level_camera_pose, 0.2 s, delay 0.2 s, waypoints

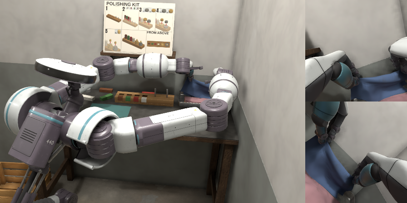R 440 665 1708, 23 83 51, -1 -52 85, 0, tips 21 54 154, 31 70 156, 6 59 154. L 261 635 1727, 27 87 41, 0 43 -90, 0, tips 20 -48 153, 30 -65 155, 6 -73 153. Base. Camera 1582, 1 43 91, 100 -3 0
R610666677523583551499448585000t500500500i500500500m500500500 L565659682527587541500543410000t500500500i500500500m500500500 B500500500

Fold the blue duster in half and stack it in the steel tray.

R610668675523583550499448586001t501512496i499487496m500497499 L565662681527588540500542409000t503488496i499512496
